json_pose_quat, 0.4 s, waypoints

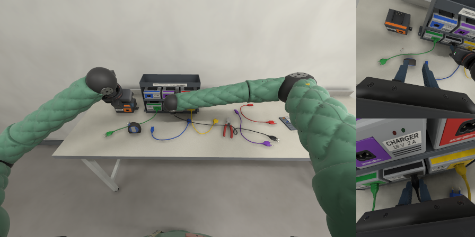R 798 30 58, 64 -1 -77, -1 -100 0, 19. L 640 250 225, 52 0 -85, 0 -100 0, 36. Base. Head 0 43. Camera 145 3 604, 72 0 -69, 0 -100 0
{"right": {"position": [0.798, 0.030, 0.058], "rotation": [0.002, 0.940, -0.007, 0.342], "gripper": 0.019}, "left": {"position": [0.640, 0.250, 0.225], "rotation": [0.001, -0.962, 0.000, -0.272], "gripper": 0.036}, "base": [0.000, 0.000, 0.000], "head": [0.001, 0.751]}

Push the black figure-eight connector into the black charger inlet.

{"right": {"position": [0.802, 0.030, 0.057], "rotation": [0.004, 0.938, -0.011, 0.346], "gripper": 0.034}, "left": {"position": [0.641, 0.250, 0.225], "rotation": [0.002, -0.962, 0.001, -0.271]}, "head": [0.003, 0.750]}
